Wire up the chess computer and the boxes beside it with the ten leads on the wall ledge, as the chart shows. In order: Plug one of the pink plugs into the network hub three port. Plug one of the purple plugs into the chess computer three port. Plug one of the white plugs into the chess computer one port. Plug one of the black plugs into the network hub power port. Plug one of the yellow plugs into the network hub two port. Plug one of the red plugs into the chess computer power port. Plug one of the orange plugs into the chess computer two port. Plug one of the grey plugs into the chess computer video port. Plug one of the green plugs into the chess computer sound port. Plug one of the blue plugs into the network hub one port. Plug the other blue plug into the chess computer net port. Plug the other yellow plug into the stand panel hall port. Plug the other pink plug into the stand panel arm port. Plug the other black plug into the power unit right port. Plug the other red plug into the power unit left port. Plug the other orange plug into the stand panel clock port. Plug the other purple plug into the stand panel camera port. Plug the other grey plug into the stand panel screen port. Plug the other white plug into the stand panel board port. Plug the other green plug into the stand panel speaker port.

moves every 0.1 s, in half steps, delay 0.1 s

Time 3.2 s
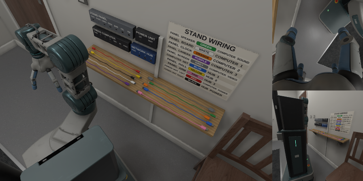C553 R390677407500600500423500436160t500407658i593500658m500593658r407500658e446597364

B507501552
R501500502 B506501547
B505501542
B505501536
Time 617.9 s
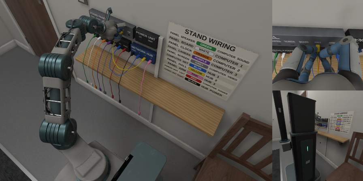C553 R478662482546562563534553422009t500487657i521500625m500514660r486500660e429622373

R503502500
R499502496
R497502497
hold
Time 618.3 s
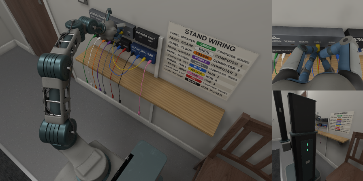C553 R478662481547561564534554423008t500487657i521500625m500514660r486500660e428621371

R499502498
R499502498
hold
hold
Rm500506500r494500500
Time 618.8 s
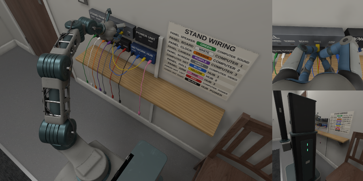C553 R477662481547561563534554423008t500487657i521500625m500514660r486500660e428621371

hold
R500500497m500506500r494500500e497504500
Rm500506500r494500500e497506500
R500500500m500504499r496500499
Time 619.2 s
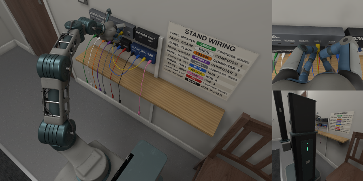C553 R477663481547561563534553423015t500487657i521500625m500520660r480500660e428622371

Rr498500499
Rm500500498r500500498
hold
Rr500500499
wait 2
R497496497
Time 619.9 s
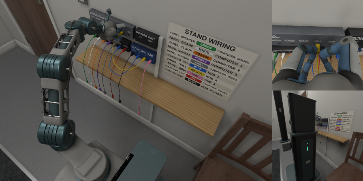C553 R477663481547561563534554423016t500487657i521500625m500522658r478500658e428622371

R494492492
R486488480
R480486470499498498500
R477490454495494494500
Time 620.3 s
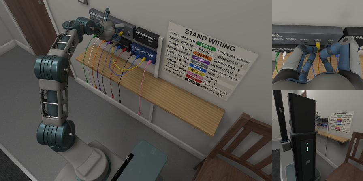C553 R475660477547561564535553423016t500487657i521500625m500522658r478500658e426620367

R476498440490488488500
R480512426482480481500
R486528418475472474500
R498550416469462463500
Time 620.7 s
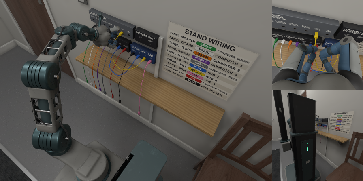C553 R470663462546562563553538424016t500487657i521500625m500522658r478500658e422615353

R505566415463454455500
R511576413459450454500
R514580410459448454500
R515582412459446454500
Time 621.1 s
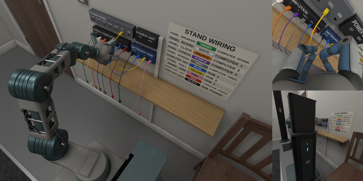C553 R472678443545564562583495445016t500487657i521500625m500522658r478500658e420611340

R518586415459444451500
R523592418461444450500
R526596421461442450500
R532600426459442448500
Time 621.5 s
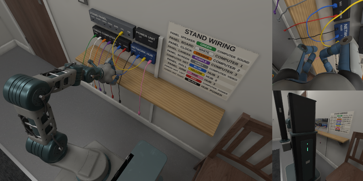C553 R476698426543566561587452490016t500487657i521500625m500522658r478500658e422611335

R536604431459440445500
R539606431459440445500e553526529
R542606431459440445500e567538527
R541606434462440446500e580552521
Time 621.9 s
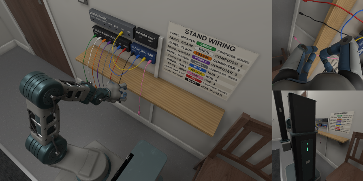C553 R484721411543567561554427542016t500487657i521500625m500522658r478500658e433616341

R541606440464442447500
R539604450466448453500
R535602463470454458500e586576522
R529602481476462465500e587584529
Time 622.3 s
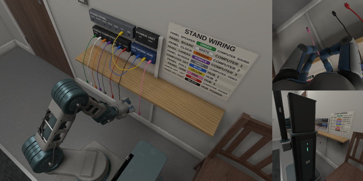C553 R492743400543567561506431572016t500487657i521500625m500522658r478500658e451631344

R525602495480470473500e568590529
R518598506484476477500e557590531
R515592511487480482500e542590528
R512580514490484485500e527576519
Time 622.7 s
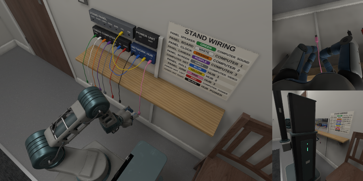C553 R497765400544567560480442579016t500487657i521500625m500522658r478500658e464650350

R508564509491486489500e517562514
R506544508494490492500e512542508
R505526506496494495500e506528508
R500512503e505512506
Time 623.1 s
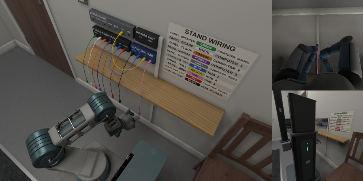C553 R498774402543567560471447580016t500487657i521500625m500522658r478500658e467660352

hold
hold
R502500499
hold
hold
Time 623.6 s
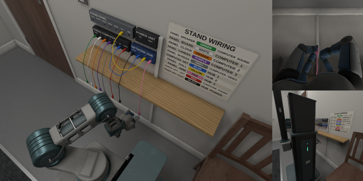C553 R498775402543567560470447580016t500487657i521500625m500522658r478500658e467661352

hold
R509500508497490500500
R520500515494482499500
R531500524493472501500e530504483
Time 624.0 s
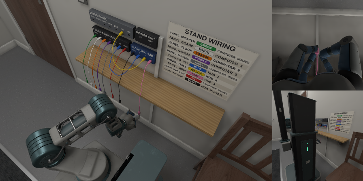C553 R500776403541568561467449579016t500487657i521500625m500522658r478500658e468661351

R537500532490466501500e540506492
R534500531493474501500e538502508
R522500526496486501500e527504517
R512500521500494500500e518504516
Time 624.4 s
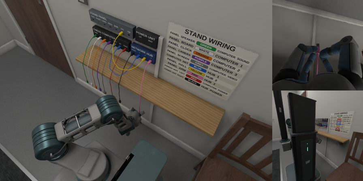C553 R506776410528572564452453574016t500487657i521500625m500522658r478500658e475662351

R506500513e510500512
hold
hold
hold
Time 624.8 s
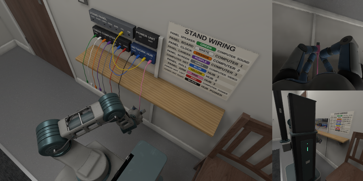C553 R507776411528571564451453573016t500487657i521500625m500522658r478500658e477662353

R501500502
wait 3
Rm500494500r506500500
hold
Rm500494500r506500500
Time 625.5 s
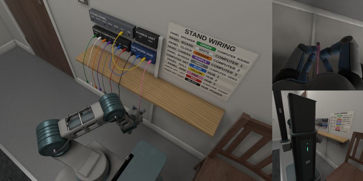C553 R507776411528571565451453573015t500487657i521500625m500521658r479500658e477662353

Rm500494500r506500500
Rm500494500r506500500
Rm500494500r506500500
Rm500493499r506500499
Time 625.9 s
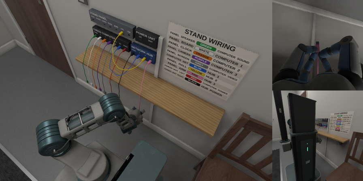C553 R507776411528571565451453573010t500487657i521500625m500515659r485500659e477662353

Rm500492498r509500498
Rm500492497
hold
hold
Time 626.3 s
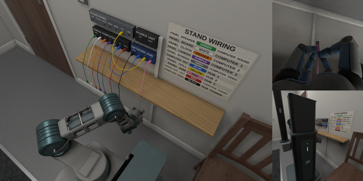C553 R507776411528571565451453573009t500487657i521500625m500514660r486500661e477662353

R497498497
R495494494e504492499
R490482488500504500500
R486468483501508502500
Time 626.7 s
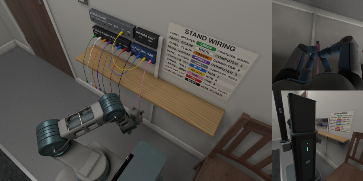C553 R506775410528571564451453573009t500487657i521500625m500514660r486500661e477660353

R479446475503516503500
R475426474503522503500
R471406477506528508500e493404511
R466392487512534511500e476394518
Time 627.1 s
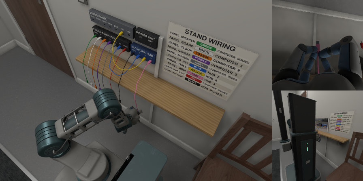C553 R501762405534571562462450578009t500487657i521500625m500514660r486500661e472644352

R467386501515540518500e431388514
R456382513522542526500e388390500
R458384525527546532500e363404479
R460382536531548537500e358426457
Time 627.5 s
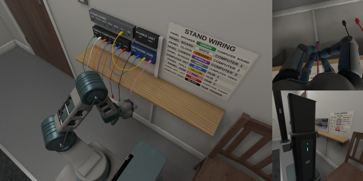C553 R494737406542569560494436577009t500487657i521500625m500514660r486500661e451621351

R462380542533550543500e368446436
R468380545536554546500e389462426
R473382549538560552500e416474437
R477382553541562555500
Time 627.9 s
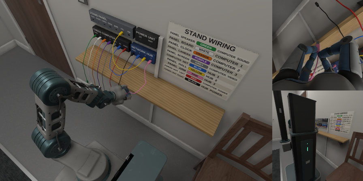C553 R486712415543567561542426552009t500487657i521500625m500514660r486500661e428612338

R485384554543564558500
R488386554546566558500
R491390555547566560500
R492396559546564561500
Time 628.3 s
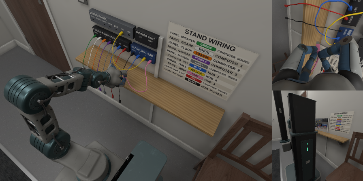C553 R483690424544566561580441505009t500487657i521500625m500514660r486500661e421610332

R493410560546564561500
R491428567544564559500
R489450574545564557500
R489466580545562557500
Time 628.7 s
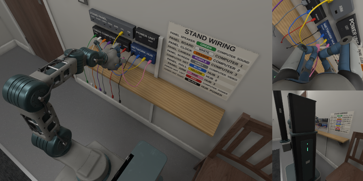C553 R481669440545565562583494445009t500487657i521500625m500514660r486500661e422611338

R490480581544556552500
R494490580538552546500
R499492574532542538500
R504488564526532528500
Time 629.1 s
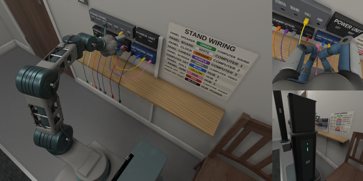C553 R480666457547563561549540422009t500487657i521500625m500514660r486500661e425614352

R509486548517520517500
R510488534509510508500
R511490522
R509492514501500502500
